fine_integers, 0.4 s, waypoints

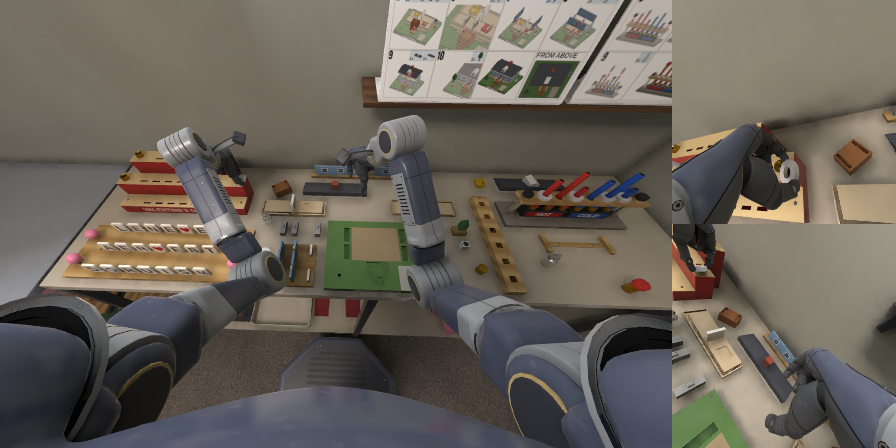R 559 -39 151, -2 3 -100, 92 40 -1, 38, tips 15 10 125, 15 83 125, 6 44 74, -10 40 66, -22 39 59. L 599 316 117, 8 -17 -98, -92 -39 -1, 17, tips 17 -23 124, 16 -67 126, 6 -44 64, -10 -41 57, -21 -41 52. Base. Camera 106 1 610, 56 2 -83, 3 -100 0
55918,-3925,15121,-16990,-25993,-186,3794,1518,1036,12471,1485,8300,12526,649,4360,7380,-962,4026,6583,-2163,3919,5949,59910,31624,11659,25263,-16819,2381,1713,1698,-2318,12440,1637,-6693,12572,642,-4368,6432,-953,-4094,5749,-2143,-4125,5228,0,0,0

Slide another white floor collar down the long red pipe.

57842,5590,16456,-17138,-26263,17,3799,1532,1007,12472,1516,8317,12525,650,4347,7364,-967,4066,6550,-2122,3921,5877,52531,38467,12319,25219,-16800,2233,289,1635,-3582,12168,1626,-5562,12266,642,-4463,6333,-957,-4112,5736,-2122,-4161,5154,0,0,0
